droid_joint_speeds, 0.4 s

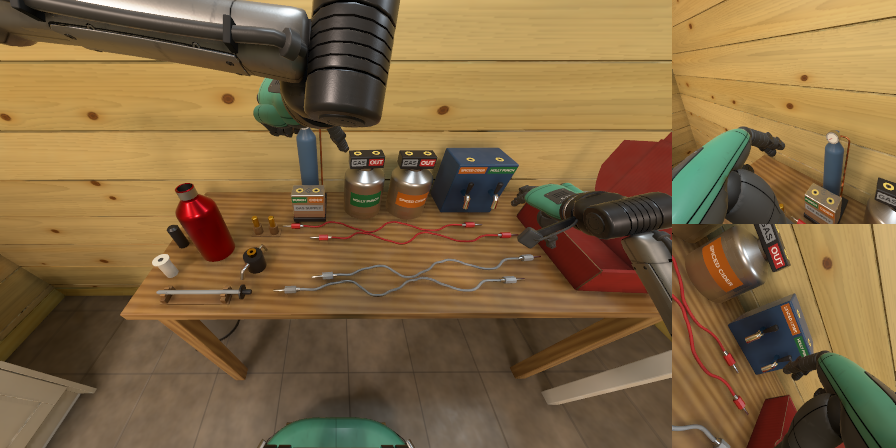R joints 4 44 16 120 23 -69 -7, 505 -453 175, 26 -46 -85, 96 15 22, 96, tips 15 -12 123, 23 106 124, 6 106 125, -10 40 66, -21 40 60. L joints 129 25 -97 120 59 -108 148, 484 37 397, 64 -15 -76, -53 -79 -30, 96, tips 15 12 123, 23 -106 124, 6 -106 125, -10 -40 66, -21 -39 59. Torso joints 267. Base. Head 0 38. Camera 130 0 525, 72 0 -69, 0 -100 0

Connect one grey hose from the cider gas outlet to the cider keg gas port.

[-0.18, 0.13, 0.13, -0.14, 0.51, -0.26, 0.19, 0.00, 0.000, 0.000, 0.000, 0.000, 0.000, 0.000, 0.000, 0.000, 0.000, 0.000, 0.000, 0.000, 0.000, 0.000, 0.000, 0.00, 0.00, 0.00, 0.00, 0.00, 0.00, 0.00, 0.00, 0.000, 0.000, 0.000, 0.000, 0.000, 0.000, 0.000, 0.000, 0.000, 0.000, 0.000, 0.000, 0.000, 0.000, 0.000, 0.000, 0.000, 0.000, 0.000, 0.00, 0.00]
